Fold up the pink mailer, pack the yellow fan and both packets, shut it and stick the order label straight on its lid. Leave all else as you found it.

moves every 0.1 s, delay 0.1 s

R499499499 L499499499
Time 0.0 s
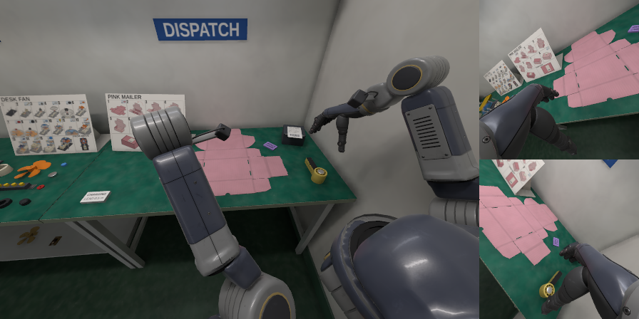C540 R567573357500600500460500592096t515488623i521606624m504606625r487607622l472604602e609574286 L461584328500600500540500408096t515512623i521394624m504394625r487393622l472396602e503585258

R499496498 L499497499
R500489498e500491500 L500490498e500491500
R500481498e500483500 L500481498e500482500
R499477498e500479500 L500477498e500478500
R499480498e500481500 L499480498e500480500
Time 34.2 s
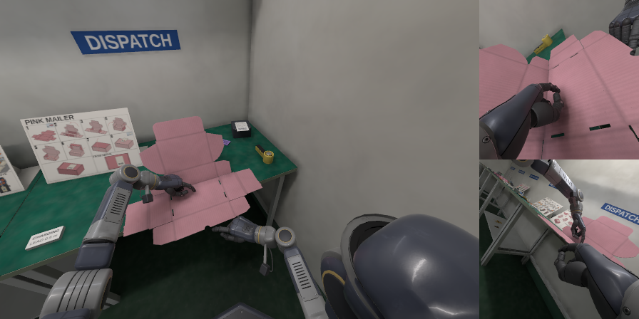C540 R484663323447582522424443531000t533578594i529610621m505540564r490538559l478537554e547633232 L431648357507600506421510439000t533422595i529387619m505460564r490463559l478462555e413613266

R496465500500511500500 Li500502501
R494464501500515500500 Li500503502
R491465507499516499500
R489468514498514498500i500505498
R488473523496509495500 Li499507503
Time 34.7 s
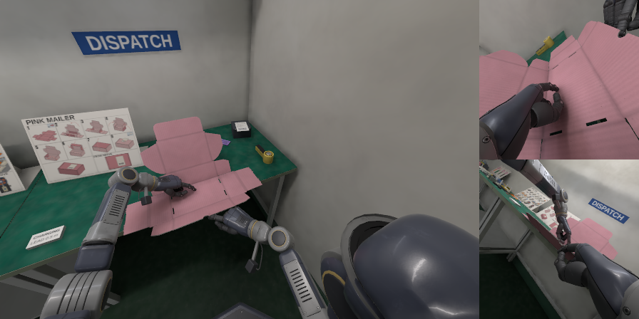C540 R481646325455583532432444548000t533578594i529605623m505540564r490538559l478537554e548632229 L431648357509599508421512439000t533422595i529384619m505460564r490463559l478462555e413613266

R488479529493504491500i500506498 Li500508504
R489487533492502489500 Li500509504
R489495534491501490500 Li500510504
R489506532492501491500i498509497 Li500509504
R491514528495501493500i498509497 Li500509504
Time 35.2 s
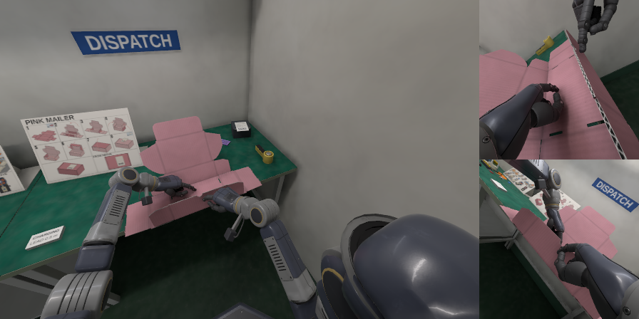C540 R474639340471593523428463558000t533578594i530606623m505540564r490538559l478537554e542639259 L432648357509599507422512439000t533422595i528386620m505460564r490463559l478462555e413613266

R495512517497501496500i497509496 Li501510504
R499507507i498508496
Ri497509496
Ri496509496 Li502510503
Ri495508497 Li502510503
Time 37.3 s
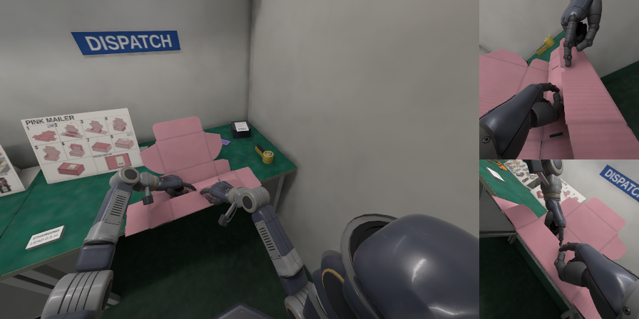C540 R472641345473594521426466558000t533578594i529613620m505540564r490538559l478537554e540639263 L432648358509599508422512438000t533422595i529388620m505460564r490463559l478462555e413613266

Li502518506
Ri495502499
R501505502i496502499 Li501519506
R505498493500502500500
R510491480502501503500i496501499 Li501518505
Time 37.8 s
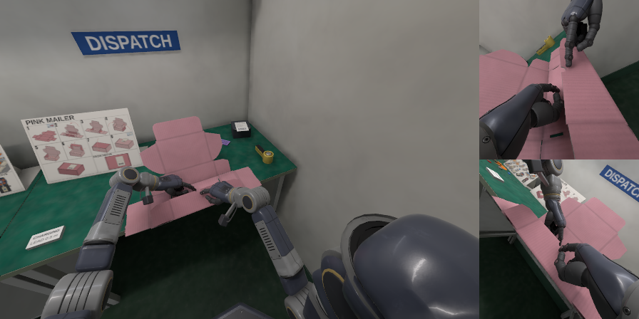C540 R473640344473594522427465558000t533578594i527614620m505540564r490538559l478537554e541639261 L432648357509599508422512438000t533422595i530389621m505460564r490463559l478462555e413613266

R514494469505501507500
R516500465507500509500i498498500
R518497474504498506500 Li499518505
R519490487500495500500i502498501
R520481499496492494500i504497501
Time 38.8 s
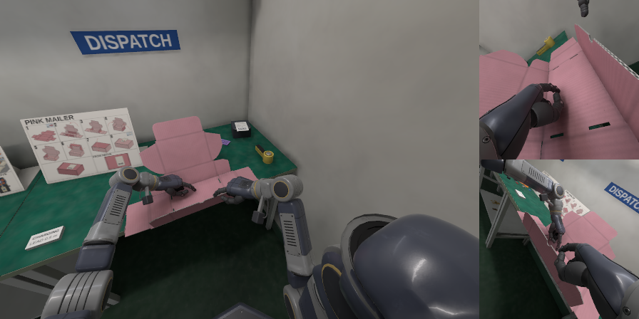C540 R491624338477596512414474544000t533578594i529610622m505540564r490538559l478537554e539638273 L432648357509599508422512439000t533422595i529390621m505460564r490463559l478462555e413613265

R508490549496498493500 Li499518505
R507491551497499493500e501478555
R507491551497499493500
R507492548497499493500
R503495531
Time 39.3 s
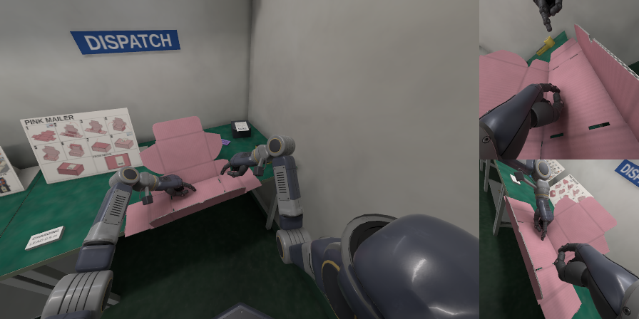C540 R496619364489599504410488543000t533578594i529610622m505540564r490538559l478537554e538625302 L432648357509599508422512439000t533422595i529390621m505460564r490463559l478462555e413613265

R501498511
Li498518505
R500500499501500500500
R499501502
R498504520
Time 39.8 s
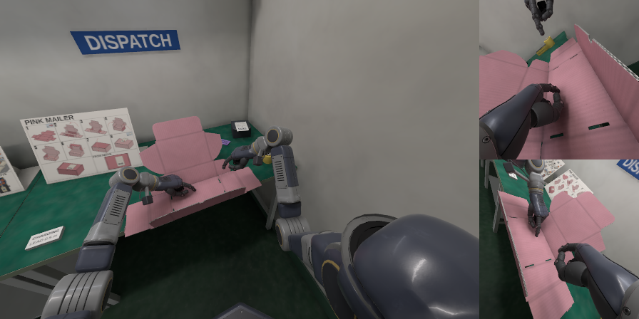C540 R497619368490599504410489542000t533578594i529610622m505540564r490538559l478537554e538624305 L432648357509599508422512439000t533422595i529390621m505460564r490463559l478462555e413613265

R497508542500499500500 Li499519504
R497510553500498500500
R497510555501498500500
R495513553
R493518548501499500500 L498512495
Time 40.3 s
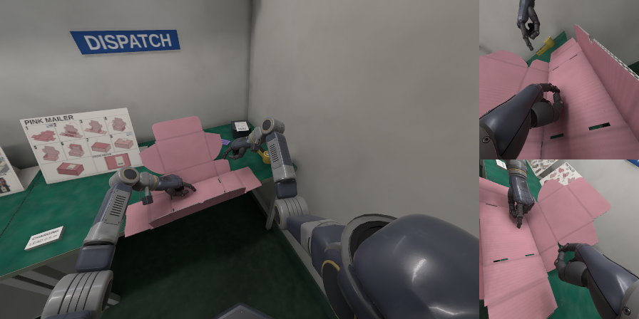C540 R495624394490599503409489540000t533578594i529610622m505540564r490538559l478537554e537611318 L432648357510599508422512439000t533422595i529390621m505460564r490463559l478462555e413613265

R494525531
R497530511
R502525493501501500500
R507515480501502500500 Li498519505
R509504472501503500500
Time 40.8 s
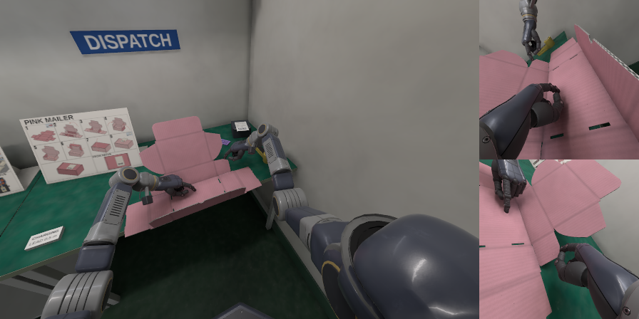C540 R495636398490599504409489541000t533578594i528611621m505540564r490538559l478537554e537612317 L432648357510599508422512439000t533422595i529390621m505460564r490463559l478462555e413613265

R508499467500504499500
R505499465499507499500
R501501463499510500500
R495504463500512500500
R489507464500512499500
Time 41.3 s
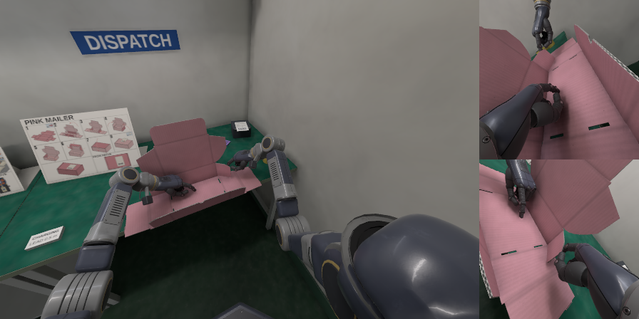C540 R497637380491599506417489555000t533578594i528610621m505540564r490538559l478537554e538627300 L432648357509599508422512439000t533422595i528390621m505460564r490463559l478462555e413613265

R481508468499513499500i501499500 Li499519505
R474508473499514500500
R469508480500514500500
R466508487500514500500
R467508496500510500500i502501500
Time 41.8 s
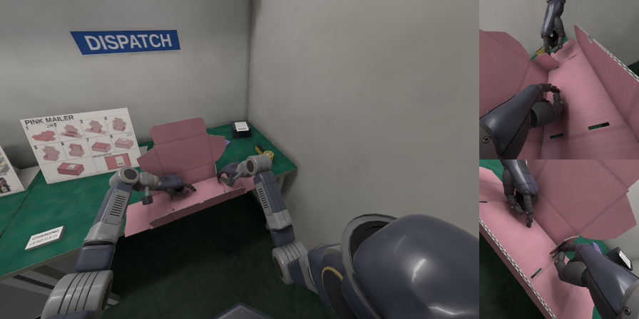C540 R483641367493599508434489575000t533578594i528609622m505540564r490538559l478537554e534634287 L432648357509599508422512439000t533422595i529390621m505460564r490463559l478462555e413613265

R471508505500505500500
R483506506
R496502502 Li499519505
R517500497500496500500
R536500495500491500500i500501499
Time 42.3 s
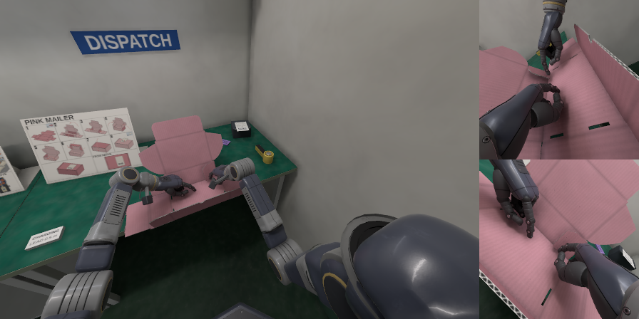C540 R478643368493599508436490576000t533578594i530609622m505540564r490538559l478537554e533633287 L432648357510599508422512439000t533422595i529390621m505460564r490463559l478462555e413613265

R542499503500487500500i499501499 Li499520505
R539497513500483499500
R531488511499481499500i499500500
R523479502499481499500
R518475497499481499500
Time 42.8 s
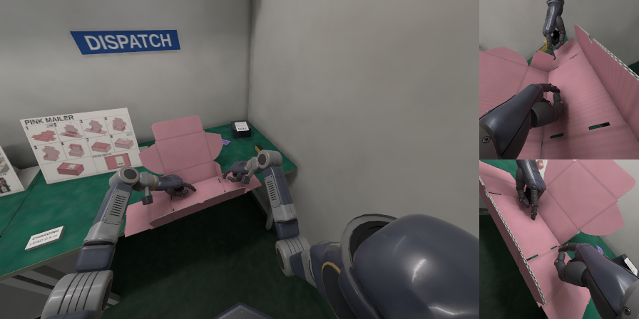C540 R497639371492600505416490553000t533578594i529610621m505540564r490538559l478537554e538631294 L432648357509599508422512439000t533422595i529390621m505460564r490463559l478462555e413613265

R517475496499482498500
R519477491499486499500
R522478484500490500500
R527480473500498501500
R531483463500504501500
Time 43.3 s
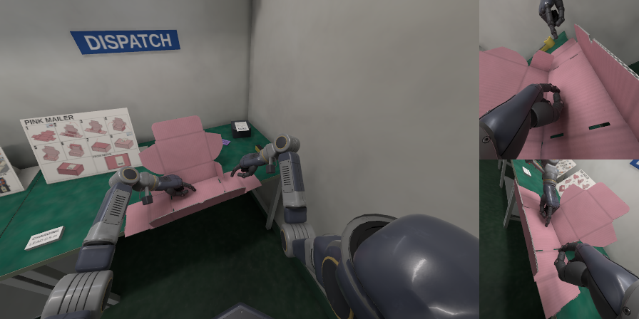C540 R509626363492600504406491534000t533578594i529610621m505540564r490538559l478537554e543628299 L432648357510599508422512439000t533422595i529390621m505460564r490463559l478462555e413613265

R529495457500505501500 Li498520505
R524507459499504501500
R513521475
R502531494
R493526512499496500500
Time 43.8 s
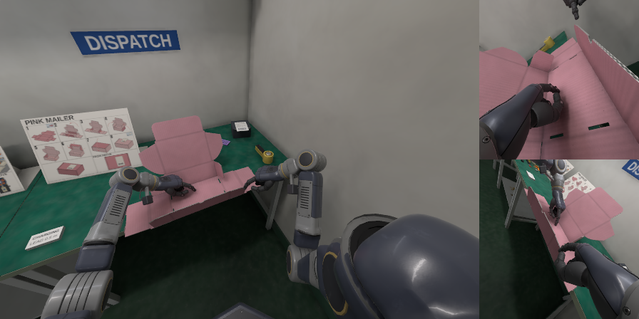C540 R518632348490599504409489539000t533578594i529610621m505540564r490538559l478537554e544635284 L432648357509599508422512439000t533422595i528390621m505460564r490463559l478462555e413613265

R487514524500491500500
R484506530500487500500
R481503531500484500500
R479503528501482500500
R477504523501481500500 Li499519504
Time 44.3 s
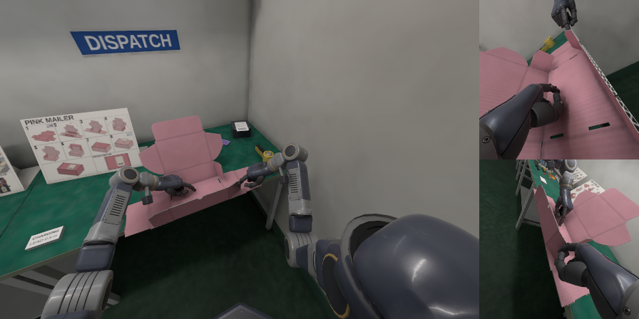C540 R510637363489599501402489514000t533578594i529608622m505540564r490538559l478537554e544628298 L432647357509599508422512439000t533422595i529390622m505460564r490463559l478462555e413613265

R475505517501481500500
R474506512501482500500
R475506507500482500500
R476506503500481500500i500503500
R476505499501481500500
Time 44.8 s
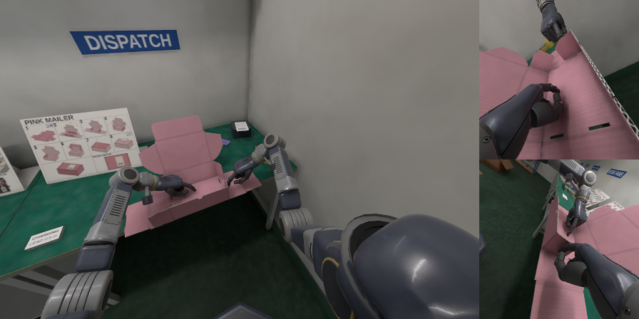C540 R497640369489599497403489478000t533578594i529609622m505540564r490538559l478537554e540619311 L432648357509599508422512439000t533422595i529391621m505460564r490463559l478462555e413613265

R477505495501482500500i500503499
R481505489500485500500i500501499
R486506483500489500500
R491506484i500502499
R496504490
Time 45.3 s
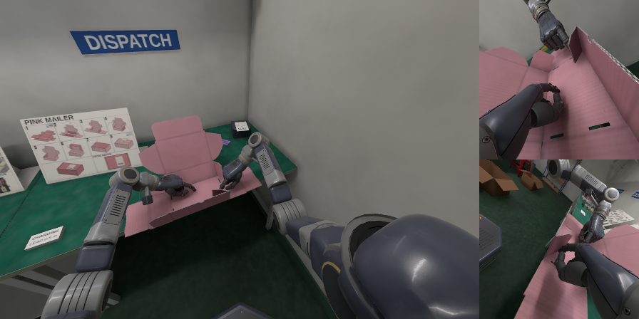C540 R488643363490599495411489456000t533578594i528610621m505540564r490538559l478537554e536617312 L432648357510599508422512439000t533422595i529390621m505460564r490463559l478462555e413613265

R502501503500502500500i501502499
R507500515500504500500
R514500517500510500500 Li499519505
R519500512500516500500
R522500505500518499500i501500500
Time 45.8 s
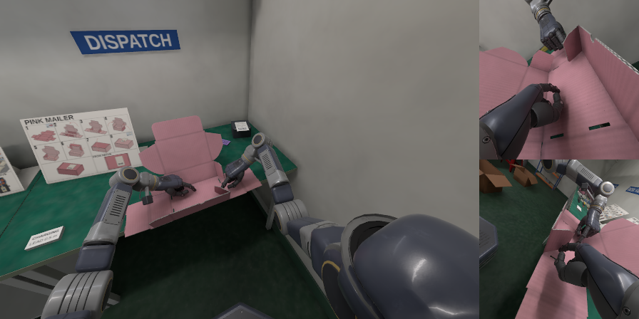C540 R493643368490599496406489469000t533578594i529612621m505540564r490538559l478537554e539617312 L432648357510599508422512439000t533422595i529390621m505460564r490463559l478462555e413613265

R522498502500518499500i500499501
R515486505501508499500
R507470510501497499500
R501458514500488498500i500499500 Li499519505
R496453515500483497500
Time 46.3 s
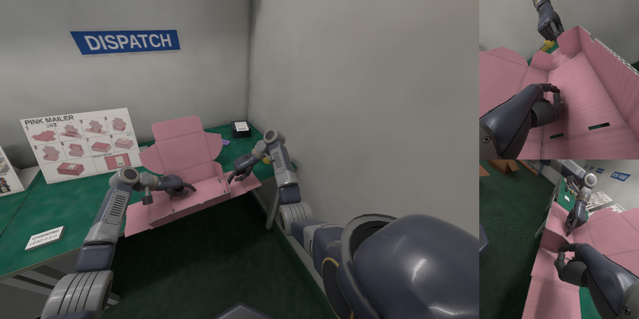C540 R500632373491600498403491475000t533578594i529610622m505540564r490538559l478537554e541613316 L432648357509599508422512439000t533422595i529390621m505460564r490463559l478462555e413613265

R483456513501485497500
R469464509502490496500
R457471506502494496500
R453476505502497496500
R468486503502499497500
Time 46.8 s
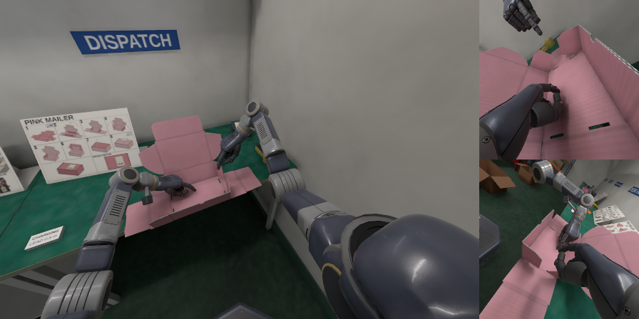C540 R484614378499600499409498458000t533578594i529610621m505540564r490538559l478537554e530592328 L432648357509599508422512439000t533422595i529390621m505460564r490463559l478462555e413613265

R488495500
hold
hold
R500500500500500500500
Rt499495507i499499501m500499504
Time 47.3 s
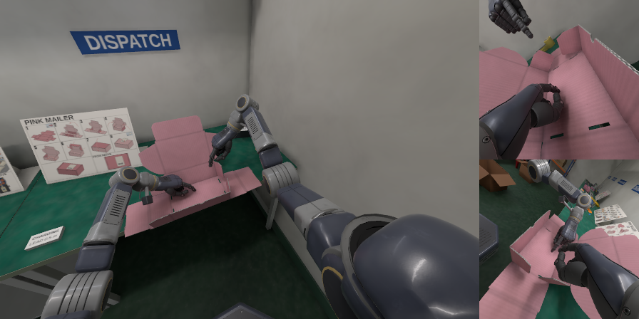C540 R481612379500600500409500458000t533578594i529610621m505540564r490538559l478537554e528591328 L432648357509599508422512439000t533422595i529390622m505460564r490463559l478462555e413613265

Rt497476522i496498502m500498519r500497512l500500502
Rt491439532i494497503m499523551r499506542l501497524
Rt487426523i493496502m499554556r496541561l498517549
Rt486437508m499565539r497567549l494555549
Rt489462497r498557523l491566525
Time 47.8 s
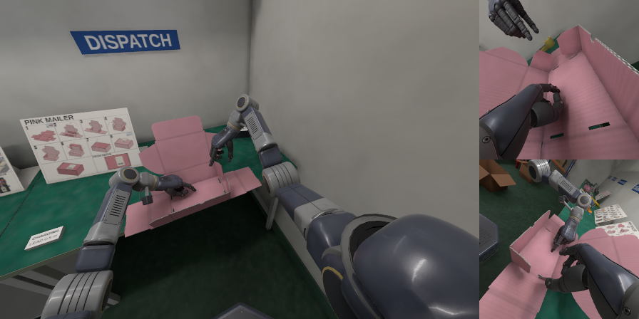C540 R481612379500600500409500458072t521507627i521604625m504584625r487570620l476552604e528590328 L432648357509599508422512439000t533422595i529390622m505460564r490463559l478462555e413613265

Rt494481496m500522500r501530502l497547501 Li498519504
Rr501514498l500518494
Rl502506497
Rr500506499l500505498
Rl500503499
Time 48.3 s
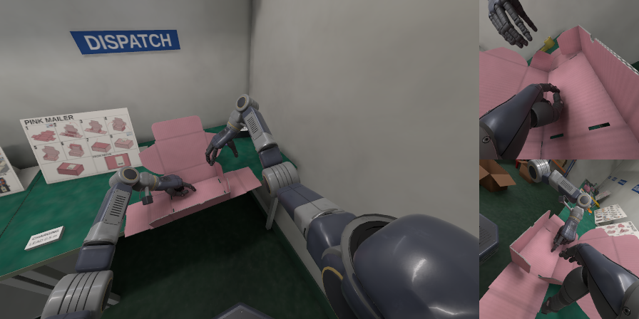C540 R481612379500600500409500458096t515488623i521603625m504606625r488606622l472603603e528590328 L432648357510599508422512439000t533422595i528390621m505460564r490463559l478462555e413613265

hold
Rl500501499
hold
hold
Li499518505
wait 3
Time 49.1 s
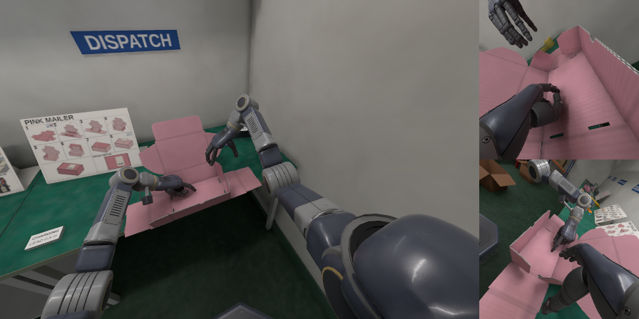C540 R481612379500600500409500458096t515488623i521604625m504606625r488607622l473601604e528590328 L432648357509599508422512439000t533422595i529390621m505460564r490463559l478462555e413613265

Li499519505
hold
hold
hold
hold
hold
hold
hold
hold
hold
hold
hold
hold
hold
Li499519504
hold
hold
hold
Li499519505
hold
hold
hold
hold
hold
hold
hold
Li498520505
hold
hold
hold
hold
hold
hold
hold
hold
hold
hold
hold
hold
hold
hold
hold
Li499520505
hold
hold
hold
hold
hold
Li499519505
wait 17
Li498520504
hold
hold
hold
hold
hold
Li499519505
hold
hold
hold
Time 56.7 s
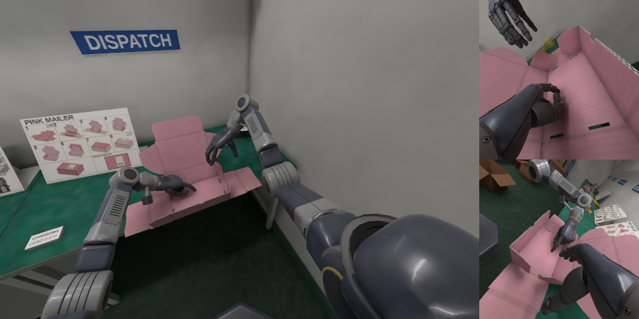C540 R481612379500600500409500458096t515488623i521604625m504606625r488607622l472603603e528590328 L432648357509599508422512439000t533422595i529390621m505460564r490463559l478462555e413613265

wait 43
R499500499t500502501i500499500m500499500r500499500l500499501 L498510495
R496504498503500502500t500507501i500495500m500495500r500495500l500496502 L498503495
R492509497507500503500t500510501i500492500m500490500r500491500l500493503 L498495495
R490511497508500504500t500508501i500493499m500488500r500489500l500493504 L494486493497498504500
R490511496508500504500t500509500i500495498m500488500r500489500 L489479489498495503500e490498495
R490511496509500504500t500513500i500492499m500488500r500489500l500491503 L484473485500491501500i500494499
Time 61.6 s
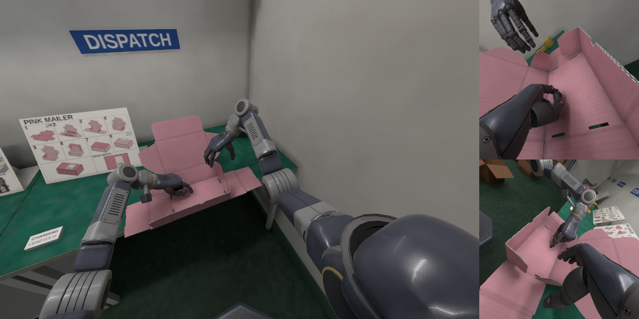C541 R477616378495599509409499458082t515497624i521593626m504595625r488596622l472596607e529599324 L431643354506600505423508437000t533422595i528408626m505460564r490463559l478462555e411612263

R491511496508500503500t500505500i500499500m500499500r500494500l500495502 L479471482501488500500i501485496
R495514497505500502500t501517500i500491501m500496500r500493500l500493502 L477471481501487499500i501483496
R498517498t500501500i500499500m500499500 L477472483501487499500
R500519499t501515499i500491500m500494500l500497500 L475477488500488499500i500495498
R500519499t500497500i501499500m500497500 L471483494500490499500
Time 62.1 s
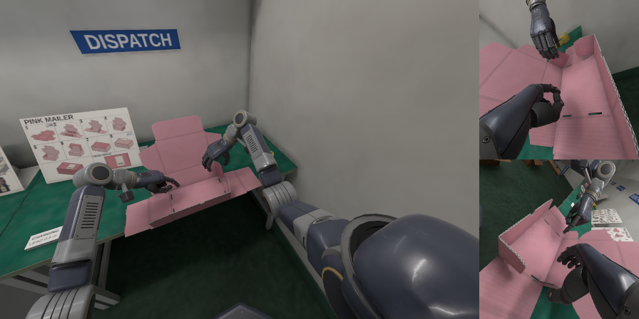C540 R474624378492598519409500458059t515512625i520586626m504587625r488585622l472586610e529606320 L419628346506599508439510421000t533422595i529391622m505460564r490463559l478462555e406615256

R501519499t500508499i500496500m500497500 L467489502500492500500
R501519499t499494500i500501500 L464495507500494500500
R501519499 L463497510500495500500
R500519499 L464499511500494500500
R500519499 L468503514500495501500
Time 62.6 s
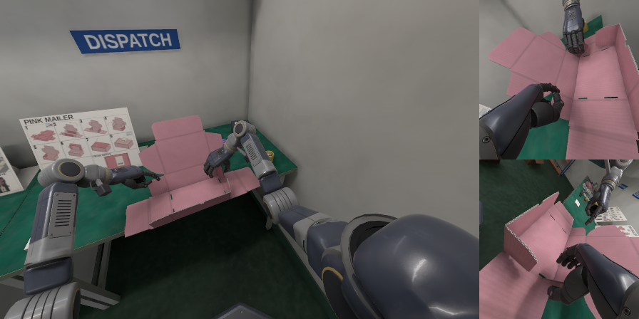C540 R474635378492598519409500458056t515512624i521583626m504583625r488584622l472586609e530610317 L400624349506599509450511414000t533422595i528390621m505460564r490463559l478462555e401609258

R500519499 L473508516500496501500
R501517499 L483515515
R501514499 L492522510
R501513498 L500526500
R501512499 L506524489
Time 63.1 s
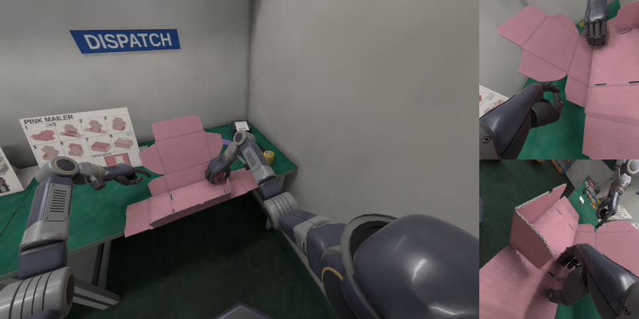C540 R474643378491598519409500458058t515511624i521583625m504583625r488584622l472586609e531612315 L389632356505600509454510412000t533422595i528390621m505460564r490463559l478462555e401605261

R501513499 L512512480501499500500
Ri501501500 L516500475500497500500e504524476
L520497473499495500500i501501501
Rt501500500 L524499474500493500500
Ri502502501 L528503477500492500500
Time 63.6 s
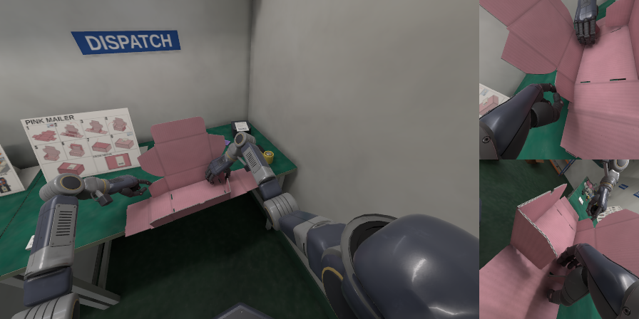C540 R474644379490598519409499458058t514510624i520582625m504583625r488584622l473586609e530612316 L397636345504599510460511409000t533422595i528390621m505460564r490463559l478462555e405619250

Rt501500501 L531506481499491500500i502501500
Ri502503501 L534508489499490500500
Rt501500501i502503501 L536508497499489500500i502500500
Ri502503501 L535509505499489500500
Rl499500501 L532508513500489500500
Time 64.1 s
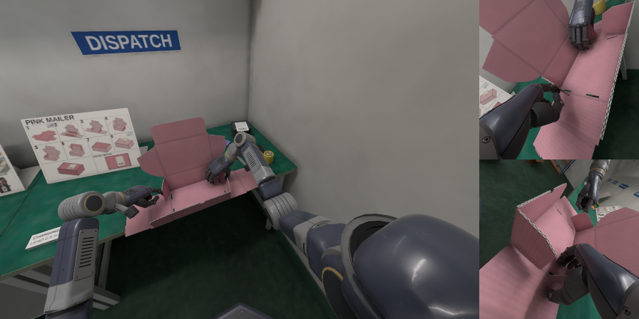C540 R474644379490598519409499459057t515510625i521582625m504583625r488584622l473586609e530612317 L414639339502599510479511403000t533422595i529391622m505460564r490463559l478462555e416629243

L526508520500491500500
Ri502504501 L518508523500494500500
Rl500499500 L509506519500497500500i500498499
Rt500499500l500500499 L503504510
L495502492500501500500
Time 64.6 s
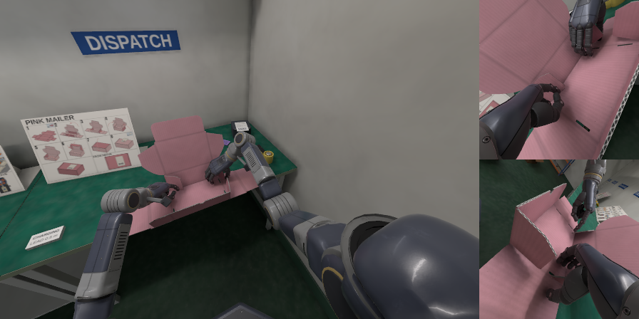C540 R473643379490598519409498459057t515511625i521583626m504583625r488584622l472586610e530612317 L424643348501599510491510401000t533422595i529391622m505460564r490463559l478462555e418628247

Rt500499499 L487501477500504500500
Ri501504500 L473500474500510500500
L464496476499515500500
L471480474498516500500i499500500
Rt500498500i501504500 L486464470498514501500e479490499
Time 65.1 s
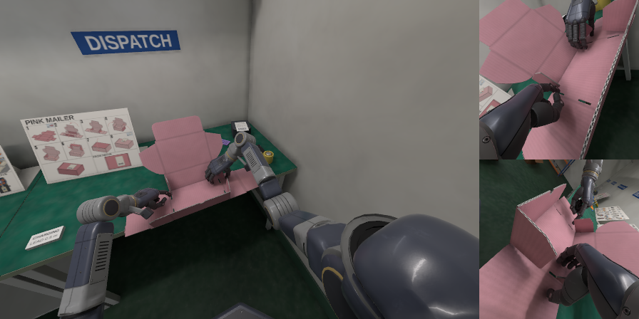C540 R473644379489598519409498458058t515511624i521583625m504583625r488584622l472586609e530612317 L413642336503600509475510404000t533422595i529390621m505460564r490463559l478462555e414629241

L497461464498509501500
Rt500499501i501505501 L503468458
L508477452500498499500
L512485449501495499500
L515498450501495499500
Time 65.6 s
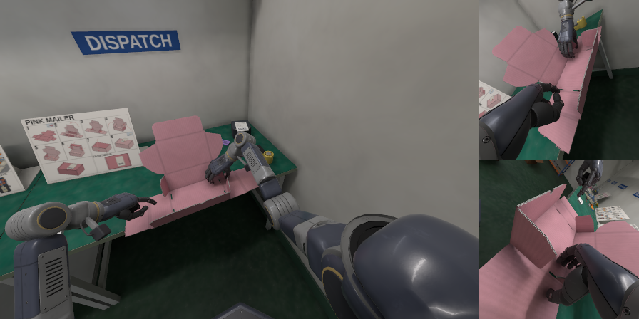C540 R474644379489598519409498458057t515511624i521583626m504583625r488584622l472586609e530612317 L413625314503600510466510406000t533422595i529390621m505460564r490463559l478462555e415632233

Rt500498500 L515512457
Ri501506500 L509525478499498499500
L501532500498500500500
L493523518499505500500
L488510529500510500500
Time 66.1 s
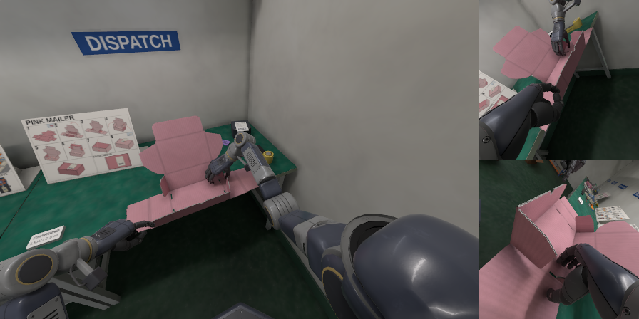C540 R473644379490598519409498459057t515511624i521583625m504583625r488584622l472586609e530612317 L416635302503599510469510406000t533422595i529390621m505460564r490463559l478462555e427637224

Rt500497500 L486503534500514500500
L488502535500517500500
L492503535500518500500
L497505534500519500500
Rt500497500i502507500 L503506531501519500500
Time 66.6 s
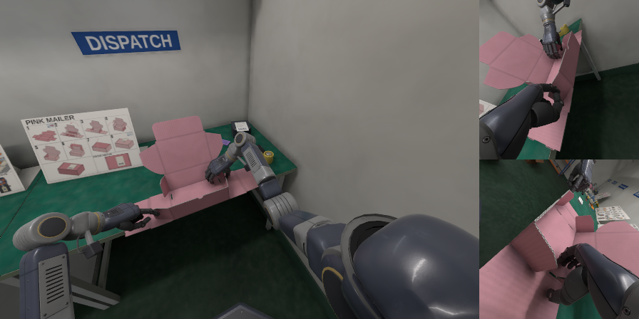C540 R474644379490598519409498458057t515510624i521583625m504583625r488584622l472586609e530612317 L411637320506600508442510419000t533422595i529392622m505460564r490463559l478462555e410628238

L507506528501519500500
L511507524500519500500
L514507521500519500500i501497499
L516506517500519500500
L518505512501518500500i501497499
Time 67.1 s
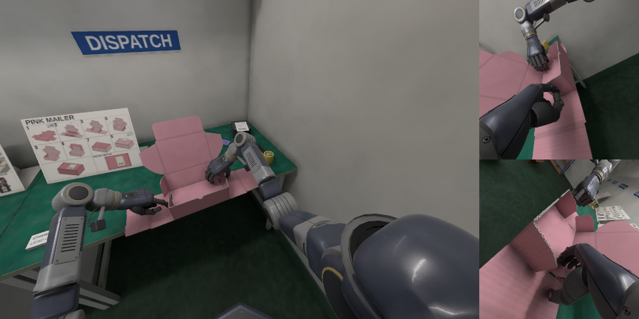C540 R474644379490598519409499459058t515510624i521583625m504583625r488584622l472586609e530612317 L416640333509599505417510445000t533422595i529391622m505460564r490463559l478462555e405618252

Ri501507501 L522506504501513500500
L523507498500509500500
L516506496
Ri501507500
Ri501507500 L491501502500497500500
